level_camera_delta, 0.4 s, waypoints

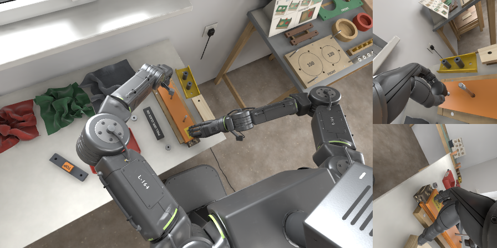R 188 809 208, -21 92 33, -88 -3 -48, 81, tips 12 -11 103, 19 85 105, 3 89 105, -11 90 102, -23 88 86. L 25 761 405, 0 100 0, -44 0 -90, 29, tips 13 -19 104, 17 -61 105, 3 -60 105, -11 -56 102, -23 -58 92. Base. Camera 866, 14 95 27, 99 -15 0

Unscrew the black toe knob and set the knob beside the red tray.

R445479514480499485500t500501500i499501500m500500500r500500500l500500501 L435489457500505500484t501482495i500510498m500506498r500501500l500502500 B500500500
